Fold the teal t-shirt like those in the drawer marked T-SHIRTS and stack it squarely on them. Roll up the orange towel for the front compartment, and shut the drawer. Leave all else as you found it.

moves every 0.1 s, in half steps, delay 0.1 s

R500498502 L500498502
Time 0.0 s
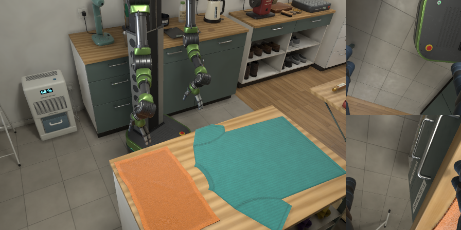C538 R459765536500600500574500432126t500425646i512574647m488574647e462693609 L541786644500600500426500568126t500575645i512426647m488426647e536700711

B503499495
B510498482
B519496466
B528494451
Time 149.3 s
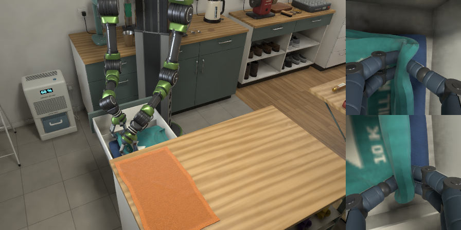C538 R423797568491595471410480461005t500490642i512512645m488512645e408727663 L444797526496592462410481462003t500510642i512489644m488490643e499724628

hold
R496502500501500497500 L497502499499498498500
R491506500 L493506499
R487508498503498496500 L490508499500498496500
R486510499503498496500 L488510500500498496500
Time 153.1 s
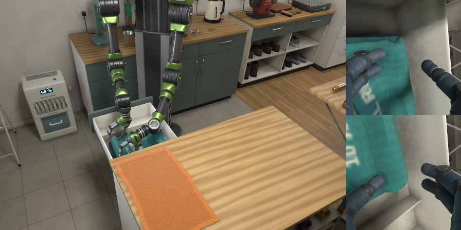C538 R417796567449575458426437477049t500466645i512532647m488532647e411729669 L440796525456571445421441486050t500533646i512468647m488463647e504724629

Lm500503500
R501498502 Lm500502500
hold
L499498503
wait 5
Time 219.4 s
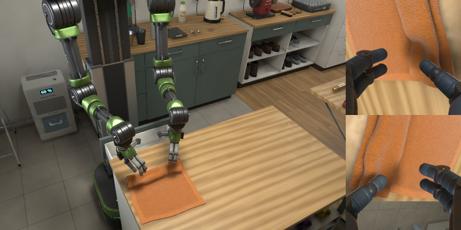C538 R466749461544588481569453445043t500469645i512529647m488530647e398690528 L504749480489588453497547588043t500531646i512471647m488471647e491690575

R506478496493460487500i500501500m500501500 L501478494486540502500i500499500m500499500
R505478498493460487500 L500478496486540502500
R504478500493460487500t500499500i500501500m500501500 L499478497486540502500t500501500i500499500m500499500
R504478502492460489500 L497478496487540500500
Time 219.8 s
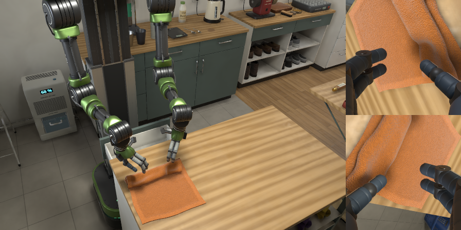C538 R468746460554583490576446464044t500469645i512530647m488530647e398690528 L504746479476583450516554583044t500531646i512470647m488470647e491690575

R504480502491460491500i500501500 L496478498487540498500i500499500m500499500
R501480503491460491500 L497480501487542498500
R501480503489458490500t500499500i500501500m500501500 L497480501486542497500t500501500i500499500m500499500
R501480503489458490500 L496480503486542497500
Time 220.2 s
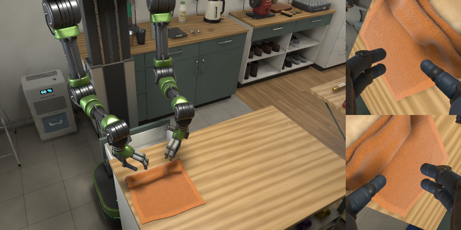C538 R468742461560580499579440485046t500468645i512531647m488531647e397690528 L504742478465580451535560572046t500532646i512469647m488469647e492690576

R500482504490458493500t500499500i500501500m500501500 L495482504488540496500t500501500i500499500m500499500
R501482507490460493500 L495482504488540496500
R501482507490460493500t500499500i500501500m500501500 L495484504488540496500t500501500i500499500m500499500
R500484509489460495500 L495484504489542495500
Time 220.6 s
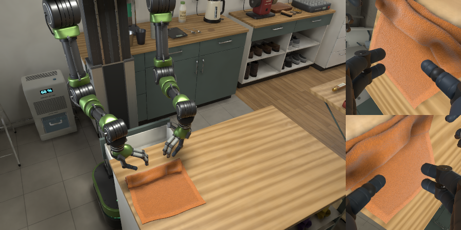C538 R469739461563577510577437508047t500467645i512532647m488532647e397690528 L503739479455577455552564557047t500533646i512468647m488468647e492690576

R498486508489458495500t500499500i500501500m500501500 L495484506489542495500t500501500i500499500m500499500
R498486508488458496500 L495486506490542493500
R498486508488458496500t500499500i500501500m500501500 L495486506490542493500t500501500i500499500m500499500
R498488508488460496500 L495488506488542492500
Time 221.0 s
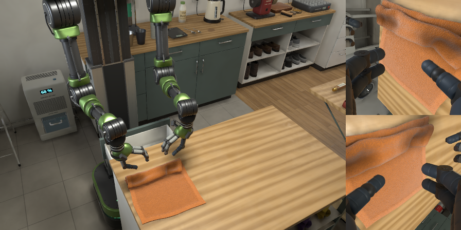C538 R469737463561576520571436530049t500466645i512532647m488532647e397690527 L502737480447576463566565539049t500534646i512468647m488468647e492690575

R498490508488460496500t500499500i500501500m500501500 L496488507488540492500t500501500i500499500m500499500
R496490507487458498500 L495490509491540491500
R496490507486458497500t500499500i500501500m500501500 L496492507491540491500t500501500i500499500m500499500
R496492507487458500500 L496492507492542489500
